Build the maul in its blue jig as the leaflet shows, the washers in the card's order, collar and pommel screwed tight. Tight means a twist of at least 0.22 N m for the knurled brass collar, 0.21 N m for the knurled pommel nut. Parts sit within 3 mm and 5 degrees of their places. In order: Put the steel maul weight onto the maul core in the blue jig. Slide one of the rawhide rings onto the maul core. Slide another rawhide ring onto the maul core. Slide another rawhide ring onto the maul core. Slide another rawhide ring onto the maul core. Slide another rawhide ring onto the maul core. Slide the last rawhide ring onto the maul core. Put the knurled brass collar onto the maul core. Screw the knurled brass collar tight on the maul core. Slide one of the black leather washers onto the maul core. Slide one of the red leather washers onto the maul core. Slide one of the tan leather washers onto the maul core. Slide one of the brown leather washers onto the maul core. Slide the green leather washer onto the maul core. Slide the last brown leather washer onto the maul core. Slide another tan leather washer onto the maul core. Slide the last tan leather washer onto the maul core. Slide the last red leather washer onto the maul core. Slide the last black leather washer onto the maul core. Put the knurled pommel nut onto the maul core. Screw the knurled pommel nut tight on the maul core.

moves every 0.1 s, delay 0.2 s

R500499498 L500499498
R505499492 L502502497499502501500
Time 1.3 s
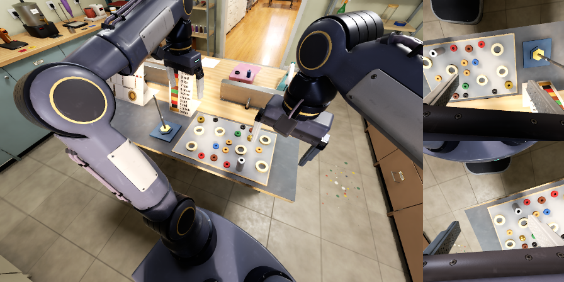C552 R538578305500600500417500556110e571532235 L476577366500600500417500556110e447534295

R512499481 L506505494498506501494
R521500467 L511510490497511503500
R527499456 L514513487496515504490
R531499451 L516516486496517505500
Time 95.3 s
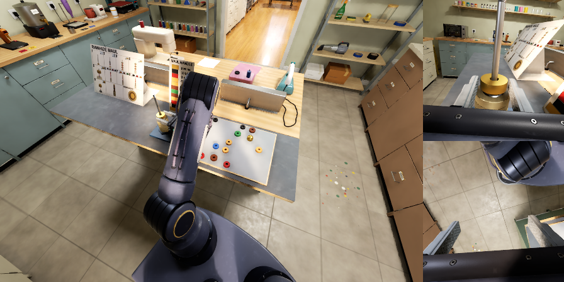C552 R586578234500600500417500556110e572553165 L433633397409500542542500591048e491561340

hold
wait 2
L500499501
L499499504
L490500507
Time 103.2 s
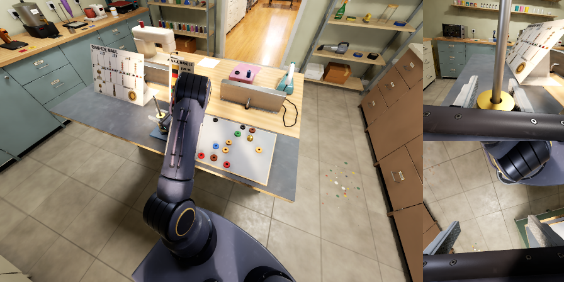C552 R586578234500600500417500556110e572553165 L423633400409500542542500591049e486562343

L519500494
L508500503
L492499509
L479499512
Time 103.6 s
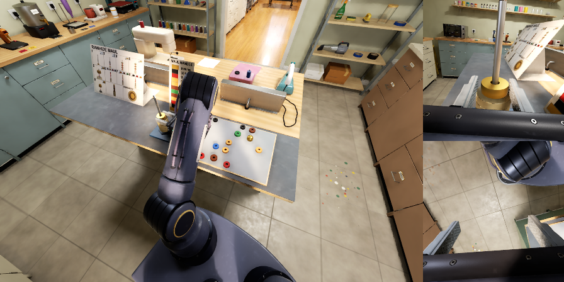C552 R586578234500600500417500556110e572553165 L433633396409500542542500591048e490561341

L473499514
L473500512
L481500504
L492499495
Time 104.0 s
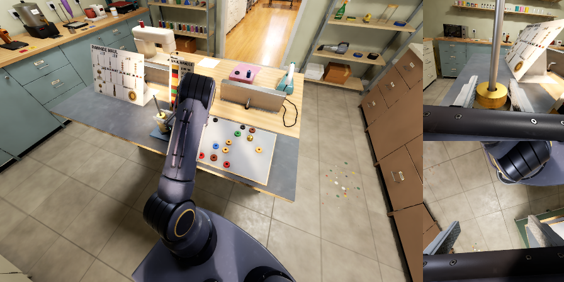C552 R586578234500600500417500556110e572553165 L427633401409500542542500591049e488563343

L507499489
L519499487
L525500486
L526499486
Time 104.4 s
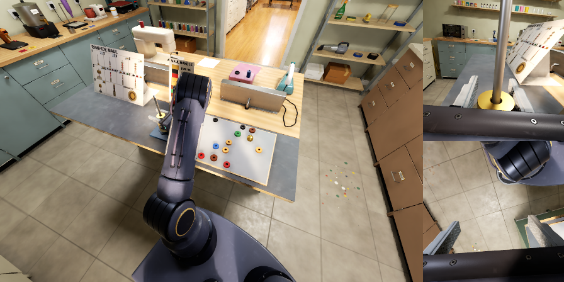C552 R586578234500600500417500556110e572553165 L423633400409500542542500591049e486562342

L518499494
L508500503
L492500510
L479499512e487503506
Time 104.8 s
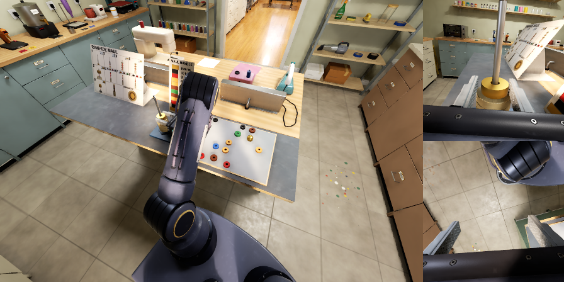C552 R586578234500600500417500556110e572553165 L433633396409500542542500591048e491561341

L473499513
L474499512
L481499504
L492500495
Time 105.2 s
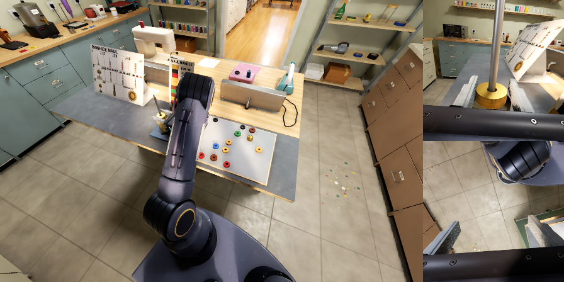C552 R586578234500600500417500556110e572553165 L427633401409500542542500591049e487562343

L506500489
L519499487
L526499485
L525499486
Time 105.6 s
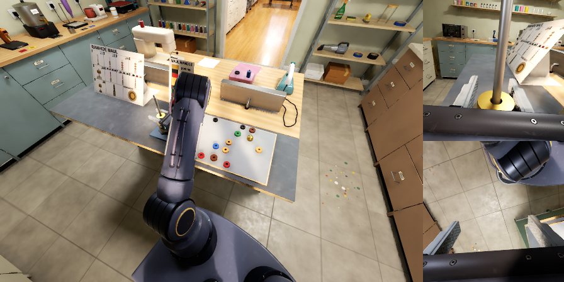C552 R586578234500600500417500556110e572553165 L423633400409500542542500591049e485562343

L516500492
L505500500
L490499507
L479499510
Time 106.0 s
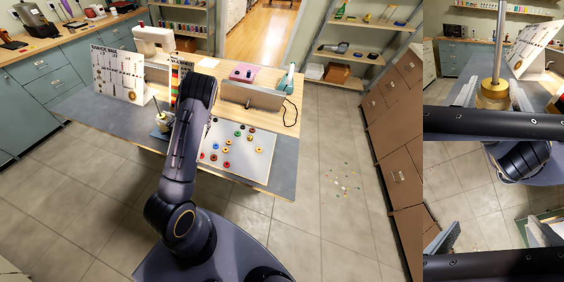C552 R586578234500600500417500556110e572553165 L433633396410500543543500590049e490561341

L482499507
hold
hold
L500500499500500500460
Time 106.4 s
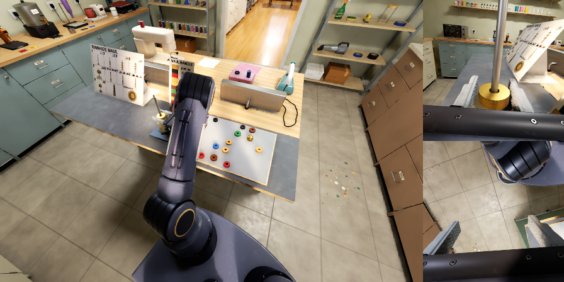C552 R586578234500600500417500556110e572553165 L427633399409500542542500591048e488562342

L499500500500500500460
L499500500500500500460
hold
L500499499500500500490
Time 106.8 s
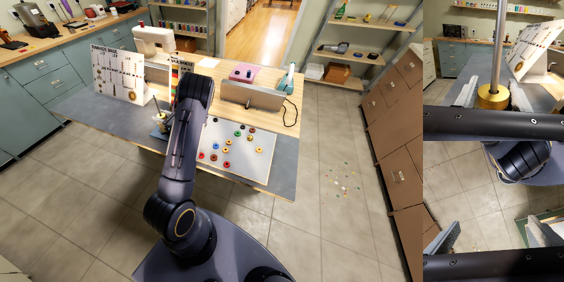C552 R586578234500600500417500556110e572553165 L427633399409500542542500591044e487562342

L500499499500500500490
L500499499500500500490
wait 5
L500499500500504500500
L500499501500508500500
L501499501500510500500
L501499501500510500500
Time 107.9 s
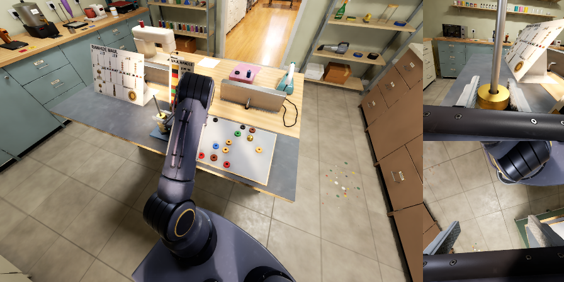C552 R586578234500600500417500556110e572553165 L427633399410500544544500590044e487562342

L501499501500510500500
L501499501500509500500
L501499501500509500500
L501499501500509500500
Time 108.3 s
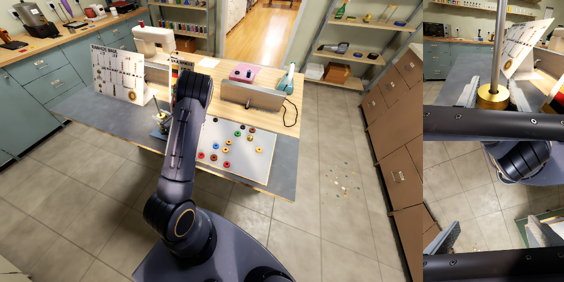C552 R586578234500600500417500556110e572553165 L427633400417500556556500583044e486560341

L501499501500510500500
L501499501500510500500
L501499501500510500500
L501499501500509500500
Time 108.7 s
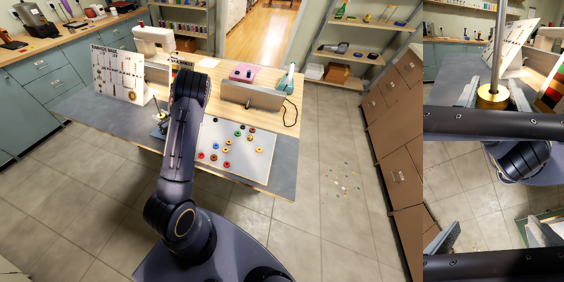C552 R586578234500600500417500556110e572553165 L428633401426500567567500574044e485559340

L501499501500509500500
L502499501500510500500
L502499501500510500500
L502499501500509500500
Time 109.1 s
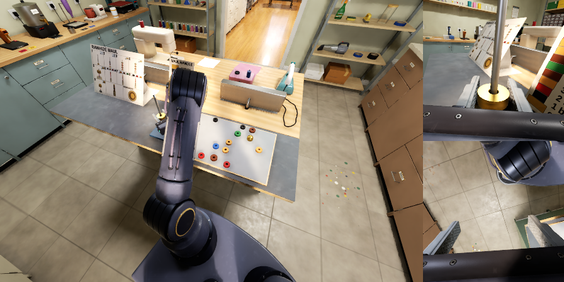C552 R586578234500600500417500556110e572553165 L429633402436500577577500564044e482558340

L501499500
L500499500500502500500
L500499499
hold
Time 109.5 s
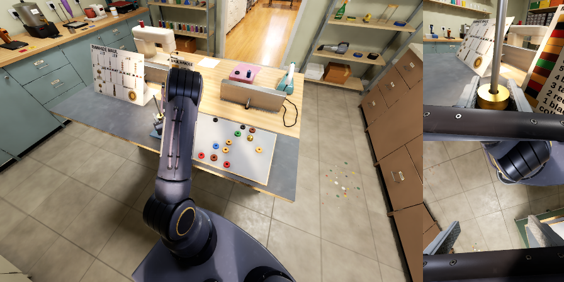C552 R586578234500600500417500556110e572553165 L430633402445500584584500555044e480558340

L500499499500500500514
L500499499500500500508
hold
hold
L499500499500499500500
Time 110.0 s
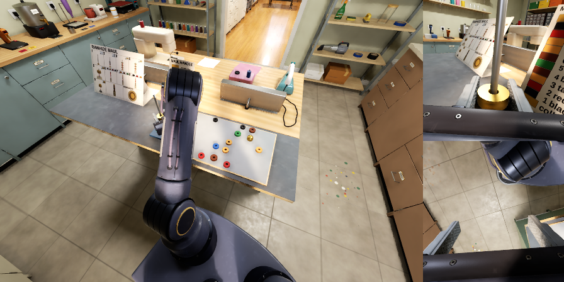C552 R586578234500600500417500556110e572553165 L430633402446500584584500554052e480558340

L497499498500492500500
L496499497500485500500
L497499497500481500500
L497500496500481500500
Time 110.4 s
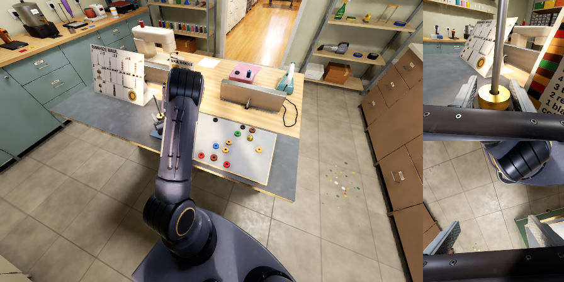C552 R586578234500600500417500556110e572553165 L429633402440500580580500560052e481558340

L497500495500480500500
L496500495500480500500
L496499495500481500500
L497499495500482500496
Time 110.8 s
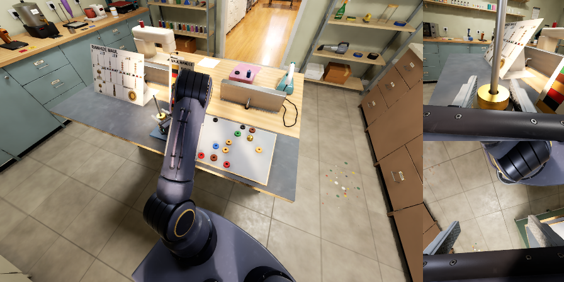C552 R586578234500600500417500556110e572553165 L428633401420500560560500580052e486559340

L498500494500488499500
L499500493
L509499490
L519499488
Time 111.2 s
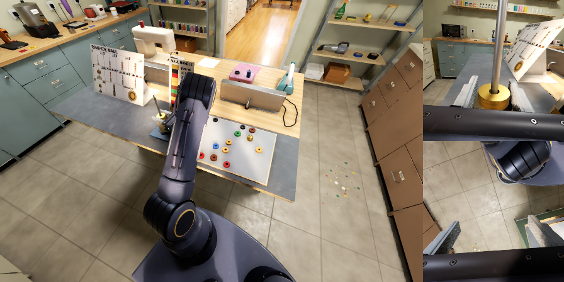C552 R586578234500600500417500556110e572553165 L427633398410500543543500590049e488562341

L519499494
L509499502
L493499509
L480500512
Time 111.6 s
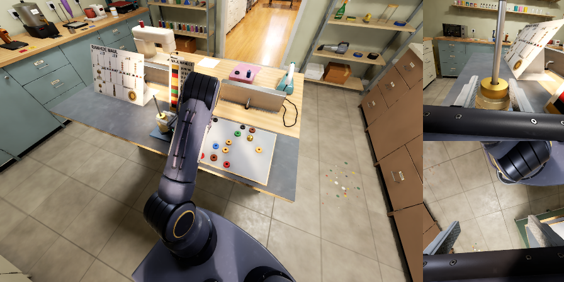C552 R586578234500600500417500556110e572553165 L433633397410500543543500590048e491561340

L473500513
L473500512
L480499504
L490499496
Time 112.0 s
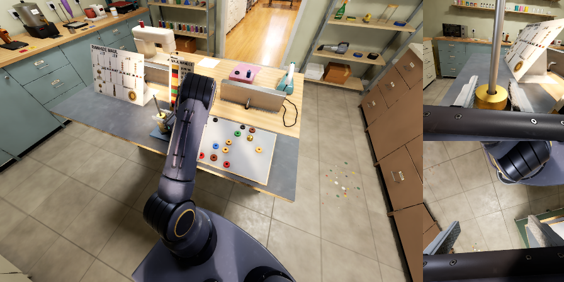C552 R586578234500600500417500556110e572553165 L425633401409500542542500591048e489563342

L507499489
L520499486
L527500485
L526500486
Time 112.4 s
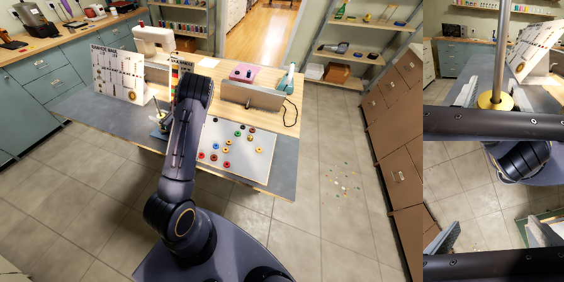C552 R586578234500600500417500556110e572553165 L424633400410500543543500590048e487562342

L519499494
L508499503
L491499510
L479500512
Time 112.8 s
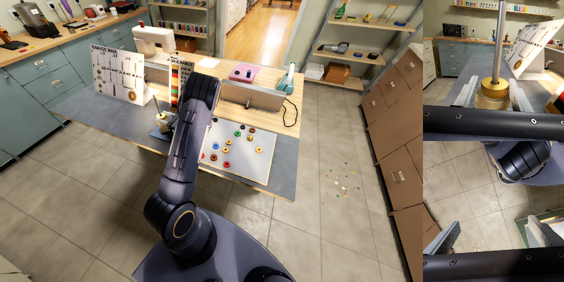C552 R586578234500600500417500556110e572553165 L433633397410500543543500590048e492561340

L481500507
L490500500500500500500
hold
hold
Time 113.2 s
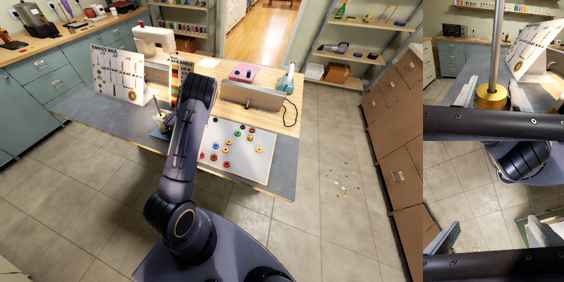C552 R586578234500600500417500556110e572553165 L427633400410500543543500590048e489562342

hold
L500499499500500500460
L500499499500500500460
L499499499500500500460
L499500499
hold
L500500499500500500490
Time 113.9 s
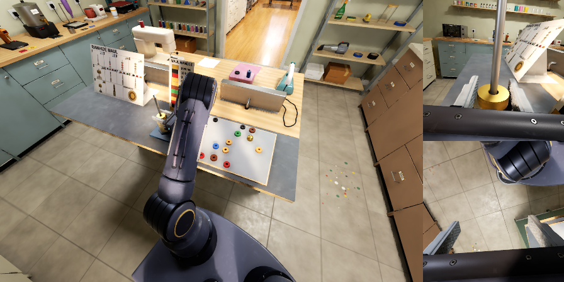C552 R586578234500600500417500556110e572553165 L427633399409500542542501591044e489562342

L500500499500500500490
L499500499500500500490
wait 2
L500500500500504500500
L500500501500508500500
L501500502500510500500
L501500501500510500500
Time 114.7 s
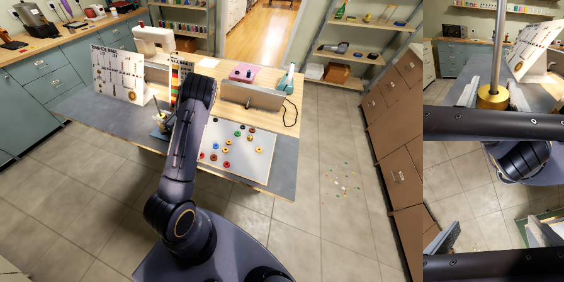C552 R586578234500600500417500556110e572553165 L427633399410500544544500590043e489562342

L501500501500511500500
L501500501500510500500
L501500501500508500500
L499499499500499500500
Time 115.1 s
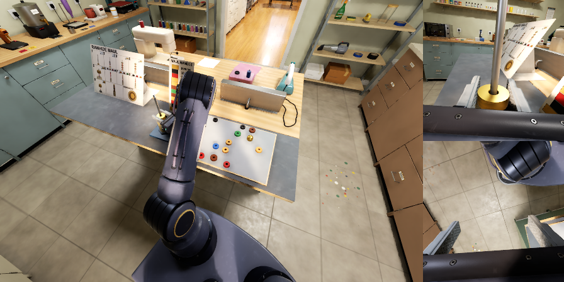C552 R586578234500600500417500556110e572553165 L427633400417500555555500583043e488561341

hold
hold
hold
hold
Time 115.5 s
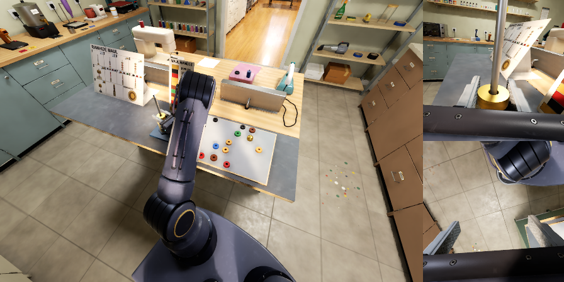C552 R586578234500600500417500556110e572553165 L427633400418500557557500582042e488560340

L500499500500504500500
L501499501500508500500
L501499501500510500500
L501499501500510500500
L501499501500509500500
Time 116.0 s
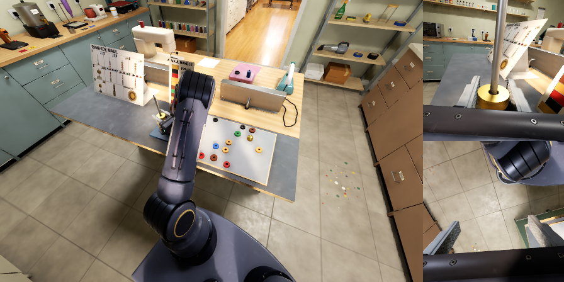C552 R586578234500600500417500556110e572553165 L428633401421500561561500579043e488560340

L501499500500507500500
L499499499500500500500
hold
hold
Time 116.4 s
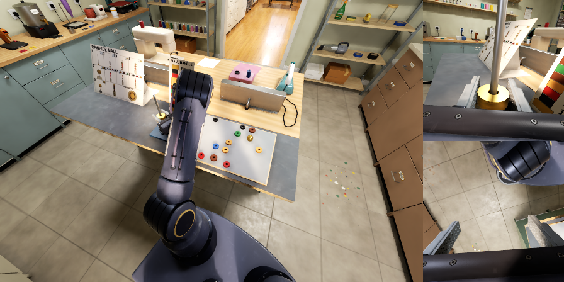C552 R586578234500600500417500556110e572553165 L428633401427500568568500573043e486559340

hold
hold
L499499499500500500514
L499499499500500500512
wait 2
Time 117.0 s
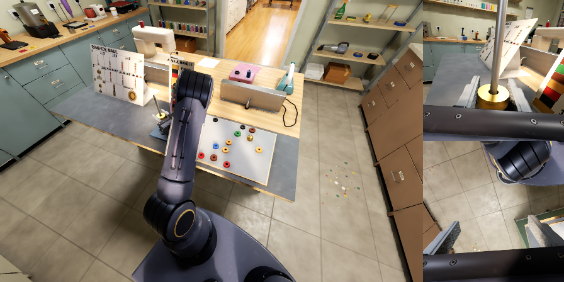C552 R586578234500600500417500556110e572553165 L428633401426500567567500574043e487559340

hold
hold
L508499492
L518499483
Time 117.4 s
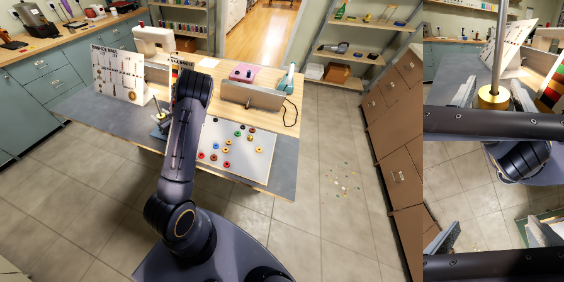C552 R586578234500600500417500556110e572553165 L428633401426500567567500574055e487559340

L528498475
L534498473499500499503
L540501482496500496500
L546505494493501493495
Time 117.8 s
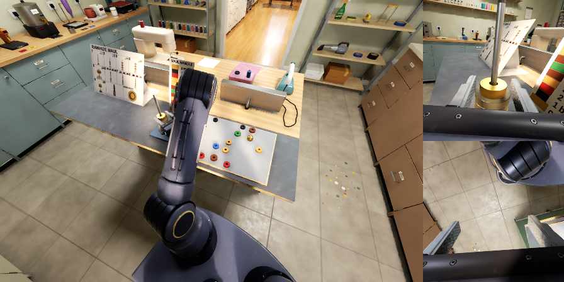C552 R586578234500600500417500556110e572553165 L436632394426500567567500574055e491556336

L548509508491502490500
L548512516489502488490
L547512520488502487500
L547512521487502487497
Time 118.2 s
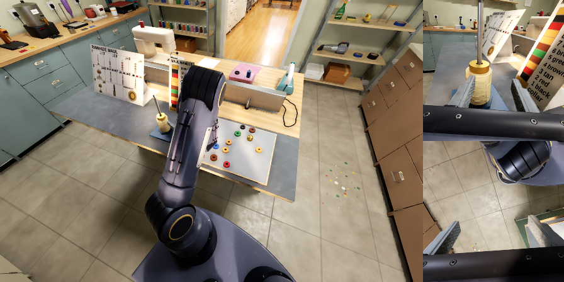C552 R586578234500600500417500556110e572553165 L453634392428512568568500573051e494552331

L548512521487502487500
L548512520488502487500
L546511519488503488500
L546511519488503488495
